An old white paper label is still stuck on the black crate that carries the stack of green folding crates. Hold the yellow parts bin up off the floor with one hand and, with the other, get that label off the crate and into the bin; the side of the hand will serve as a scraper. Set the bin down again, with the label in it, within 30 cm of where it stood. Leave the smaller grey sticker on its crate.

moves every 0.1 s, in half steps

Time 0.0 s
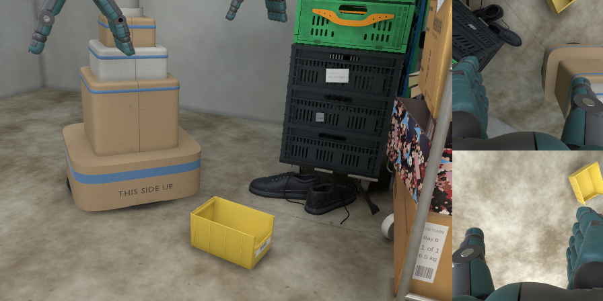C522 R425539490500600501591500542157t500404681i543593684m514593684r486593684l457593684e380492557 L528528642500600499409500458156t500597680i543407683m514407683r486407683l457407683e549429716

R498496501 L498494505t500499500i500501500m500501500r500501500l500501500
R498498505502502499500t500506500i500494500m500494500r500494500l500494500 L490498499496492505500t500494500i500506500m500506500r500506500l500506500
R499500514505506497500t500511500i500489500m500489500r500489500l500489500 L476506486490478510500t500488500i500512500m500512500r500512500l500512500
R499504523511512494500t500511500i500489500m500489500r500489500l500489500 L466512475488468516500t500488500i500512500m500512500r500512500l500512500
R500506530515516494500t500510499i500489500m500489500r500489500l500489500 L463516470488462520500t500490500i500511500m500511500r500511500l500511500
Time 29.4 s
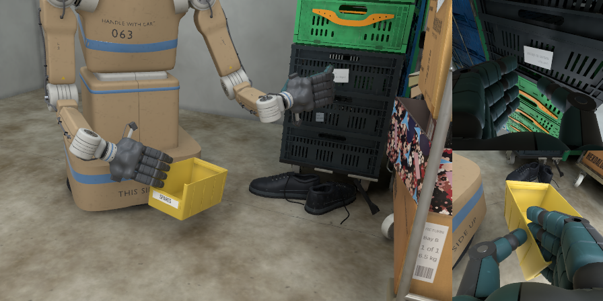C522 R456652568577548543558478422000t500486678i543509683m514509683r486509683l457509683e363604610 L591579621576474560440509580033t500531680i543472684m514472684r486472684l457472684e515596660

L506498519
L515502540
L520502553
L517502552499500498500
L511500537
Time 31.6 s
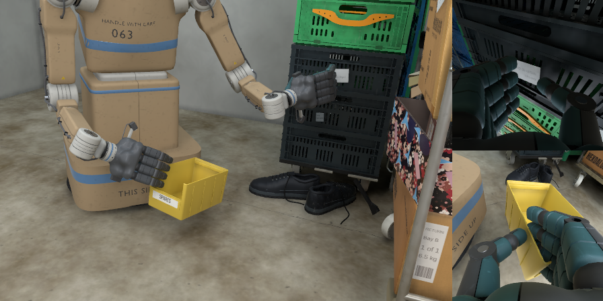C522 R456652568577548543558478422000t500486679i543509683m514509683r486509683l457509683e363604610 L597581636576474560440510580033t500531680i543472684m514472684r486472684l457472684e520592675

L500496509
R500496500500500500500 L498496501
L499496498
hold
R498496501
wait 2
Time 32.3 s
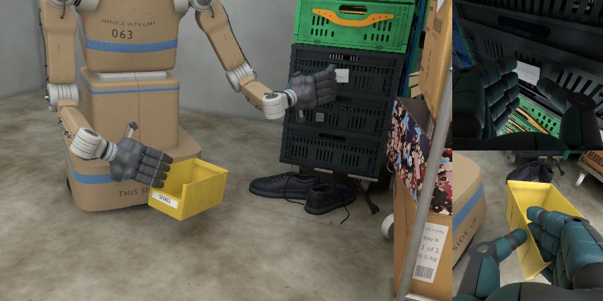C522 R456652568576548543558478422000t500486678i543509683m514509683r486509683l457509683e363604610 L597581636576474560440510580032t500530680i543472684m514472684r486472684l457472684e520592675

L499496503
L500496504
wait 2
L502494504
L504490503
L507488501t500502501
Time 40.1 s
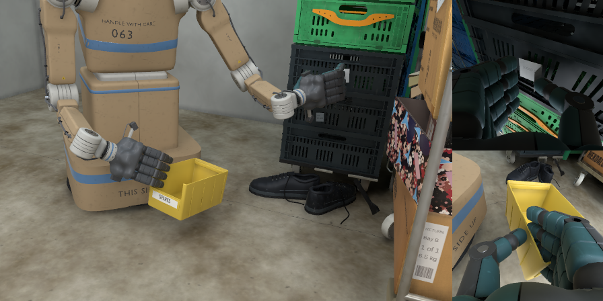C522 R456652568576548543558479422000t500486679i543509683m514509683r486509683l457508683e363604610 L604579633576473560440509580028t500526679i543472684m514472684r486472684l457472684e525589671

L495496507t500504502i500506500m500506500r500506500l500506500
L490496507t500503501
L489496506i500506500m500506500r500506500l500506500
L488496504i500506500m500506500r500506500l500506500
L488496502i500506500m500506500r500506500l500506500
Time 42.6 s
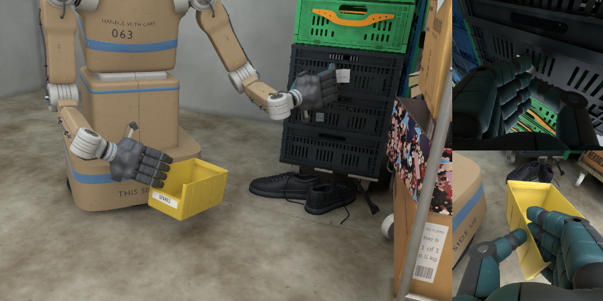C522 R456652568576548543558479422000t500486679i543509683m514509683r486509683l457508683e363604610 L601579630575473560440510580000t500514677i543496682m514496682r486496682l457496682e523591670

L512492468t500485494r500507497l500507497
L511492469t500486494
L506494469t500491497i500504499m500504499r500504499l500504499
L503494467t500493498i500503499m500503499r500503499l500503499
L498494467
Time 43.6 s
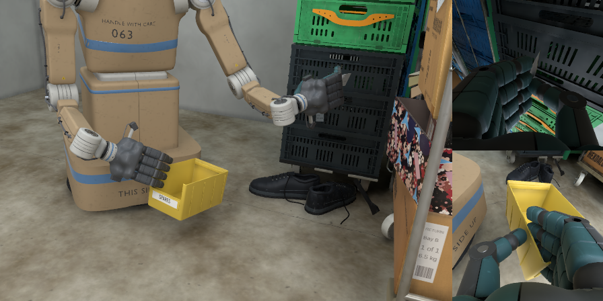C522 R456652568576548543558479422000t500486679i543509683m514509683r486509683l457508683e363604610 L601579613575473560440509579000t500513678i543498682m514498682r486498682l457498682e522592652

L495494491
hold
hold
hold
L498504496493504504500
L499512489486508508500
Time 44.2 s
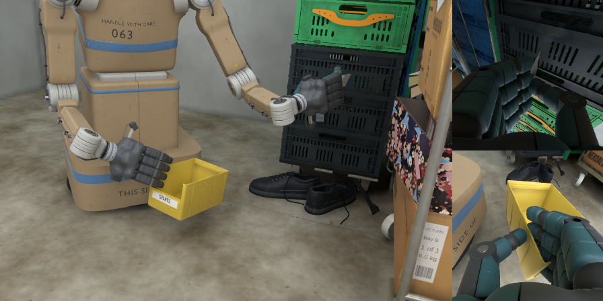C522 R456652568576548543558479422000t500486679i543509683m514509683r486509683l457508683e363604610 L601579612576475560441510580000t500513678i543498682m514498682r486498682l457498682e521592651

L497516481479512511500
L498522479474516514500
L499526478471516513500
L499526478471516513500t500490496m500505498r500506498
L498524476472516515500
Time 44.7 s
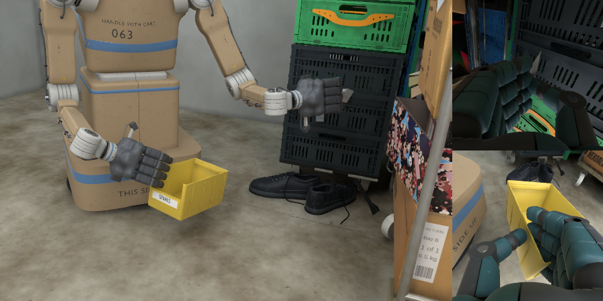C522 R456652568576548543558479422000t500486679i543509683m514509683r486509683l457508683e363604610 L601587606586499551450524584000t500513678i543498682m514498682r486498682l457498682e520593651

L497524477472516515500t500488496i500505498l500505498
L493524474472516515500t500491496i500504498m500504498r500505498l500504498
L489524472472516515500
L482524471473516517500t500489495i500505498m500505498r500506497l500505498
L476522468473514517500t500487494i500506497m500506497r500507497l500506497
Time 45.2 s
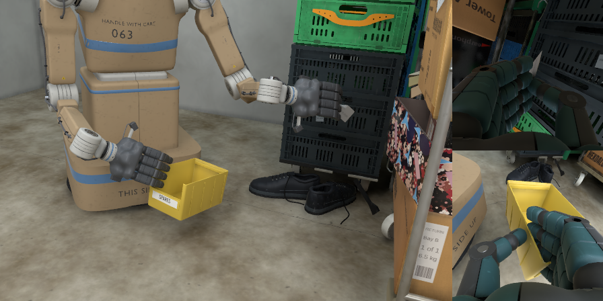C522 R456652568576548543558479422000t500486679i543509683m514509683r486509683l457508683e363604610 L599596598591524535458539582000t500513678i543498682m514498682r486498682l457498682e519594655

L474522464472514520500t500485493i500507497m500507497r500508496l500507497
L471522463472514520500
L470522466474514519500t500484493
L469522464472512520500t500486494r500507497
L468522465473512521500t500485493
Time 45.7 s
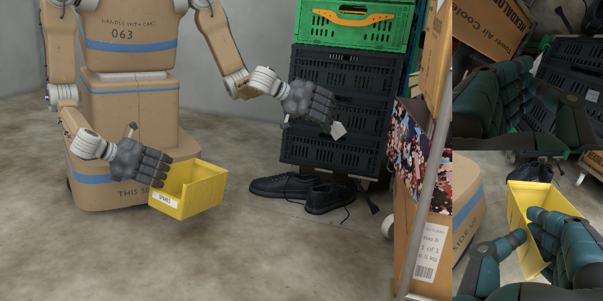C522 R456652568576548543558479422000t500486679i543509683m514509683r486509683l457508683e363604610 L591603587587547513460553575000t500513678i543499682m514499682r486499682l457499682e518594657

L461520466474512523500t500484493i500507497m500507497r500508496l500507497
L453520468474510523500
L449520469477510524500
L444522469479510528500
L441520471479508528500
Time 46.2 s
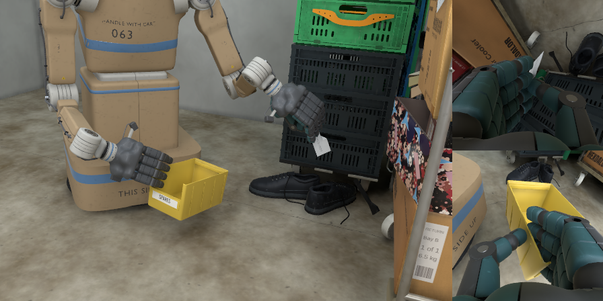C522 R456652568576548543558479422000t500486679i543509683m514509683r486509683l457508683e363604610 L578611577575566492455559566000t500512678i543499682m514499682r486499682l457499682e517595660

L440520473479508528500
L438520474479508529500
L435520476481506533500
L432518480484506534500
L429516486486504533500
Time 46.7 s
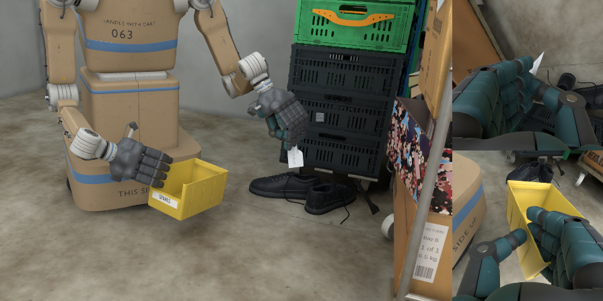C522 R456652568576548543558479422000t500486679i543509683m514509683r486509683l457508683e363604610 L560617570553581474442556559000t500512678i543499682m514499682r486499682l457499682e516595663

L426516490489504533500
L423516492489504535500
L422514494490502537500
L421512497492502536500
L421510502495504537500
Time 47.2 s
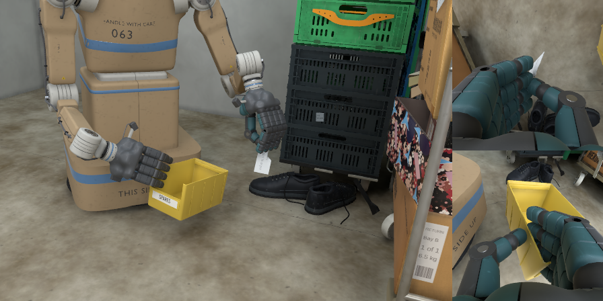C522 R456652568576548543558479422000t500486679i543509683m514509683r486509683l457508683e363604610 L538622567524590465428541555000t500512678i543499682m514499682r486499682l457499682e515596667

L421506506498502538500
L422502511499502537500
L421500513499502537500
L422498515502500538500
L423498517503500539500
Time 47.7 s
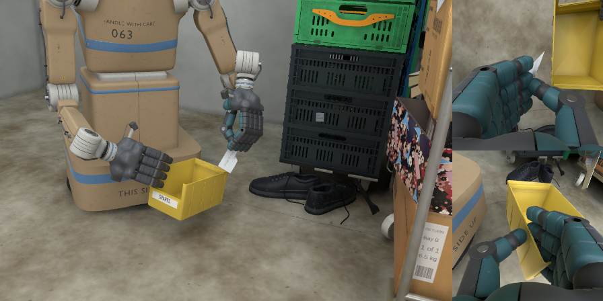C522 R456652568576548543558479422000t500486679i543509683m514509683r486509683l457508683e363604610 L516624570492593463418515556000t500512678i543499682m514499682r486499682l457499682e515595670

L425498518504502537500
L441498513502502529500
L459498508502502520500
L480498504501500511500t500487494i500506497m500506497l500506497
Lt500489496i500505498m500505498r500507497l500505498
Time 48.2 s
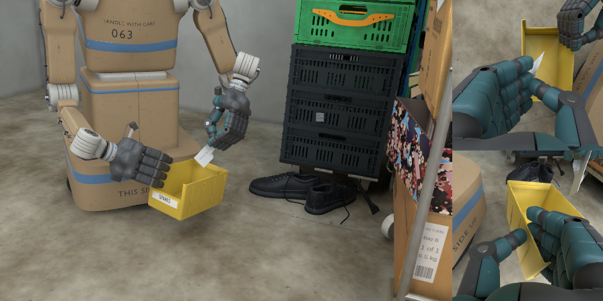C522 R456652568576548543558479422000t500486679i543509683m514509683r486509683l457508683e363604610 L502624573471589465418495557000t500512678i543499682m514499682r486499682l457499682e513596673

L499498503t500492497i500504498m500504498r500506497l500504498
hold
L500498500t500493498i500503499m500503499r500504498l500503499
L501508497t500498499i500501499m500501499r500502499l500501499
L502520495t500501500i500499500m500499500r500499500l500499500
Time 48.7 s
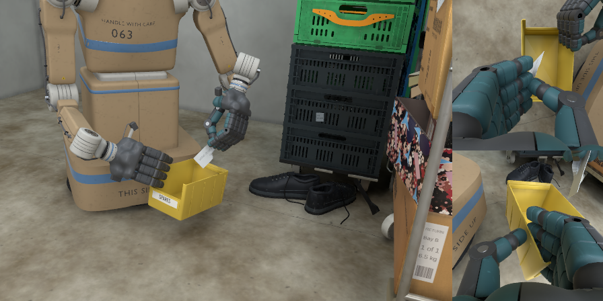C522 R456652568576548543558479422000t500486679i543509683m514509683r486509683l457508683e363604610 L502625573470589465418495557000t500513678i543499683m514499683r486499683l457499683e513596673

L502528495i500499500m500499500r500499500l500499500
L502528495t500502500i500498500m500498500r500498500l500498500
L502528495t500502500i500497500m500497500r500497500l500497500
L502528492t500507500i500492500m500492500r500492500l500492500
L501524493t500516501i500483501m500487500r500490500l500483501
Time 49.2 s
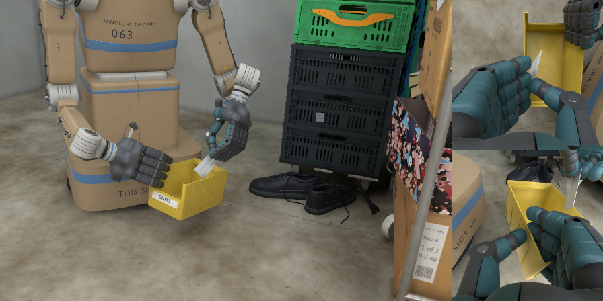C522 R456652568576549543558479422000t500486679i543509683m514509683r486509683l457508683e363604610 L503634571470589465418495557000t500516679i543494683m514494683r486494683l457494683e508598672

L500520496t500525501i500486500m500480501r500484500l500486500
L503518496t500530500i500481500m500485500r500480500l500481500
L501518497t500528499i500484500m500484500r500484500l500484500
L498518496t500523498i500488500m500488500r500488500l500488500
L496522497t500515499
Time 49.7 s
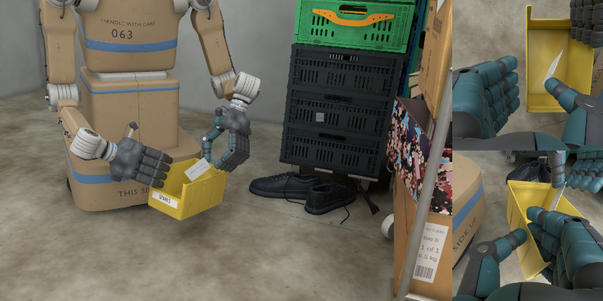C522 R456652568576548543558479422000t500486679i543509683m514509683r486509683l457508683e363604610 L503640569470589465418495557051t500548679i543471683m514471683r486471683l457471683e504599672

L495528498
L495534498t500502500
L494542497t500498501
L492550498t500495501
L492550498t500492501
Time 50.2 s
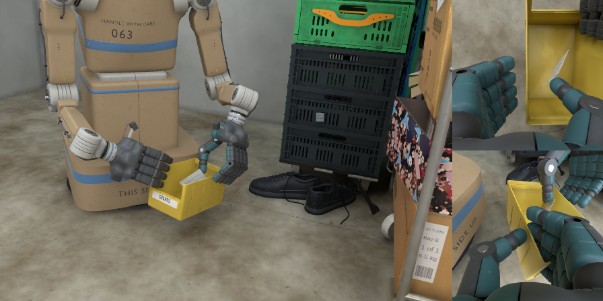C522 R455652568576549543558479422000t500486679i543509683m514509683r486509683l457508683e363604610 L501652568470589465418495557060t500553679i543468683m514468683r486468683l457468683e498601671

L492546498t500491501
L494538497t500491501
L495530498t500491501
L497520499t500492501
L497514499
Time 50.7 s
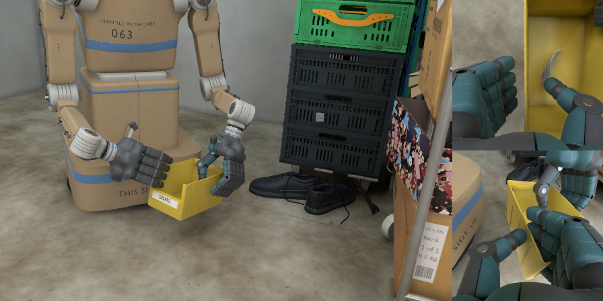C522 R455652568576549543558479422000t500486679i543509683m514509683r486508683l457508683e363604610 L500663567470589465418495557049t500542680i543468683m514468683r486468683l457468683e493602669

L497506499t500495500
Lt500497500
L500496500
Lt500499500
Lt500501500
